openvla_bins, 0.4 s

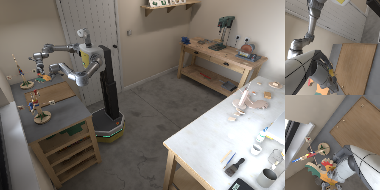R -1034 -202 1739, 64 60 -48, -36 79 50, 11, tips 16 37 134, 26 63 136, 7 64 135, -11 43 72. L -938 -157 1742, -52 74 43, 23 60 -76, 13, tips 16 -31 122, 18 -71 123, 7 -48 68, -11 -47 60. Base. Camera 2081, 0 -81 -59

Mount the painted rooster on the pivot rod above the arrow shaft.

128 128 128 128 128 128 0 129 139 124 127 123 126 128 124 126 128 128 126 128 128 128 128 128 128 0 128 128 128 128 128 128 128 128 128 128 128 128 128 128 128
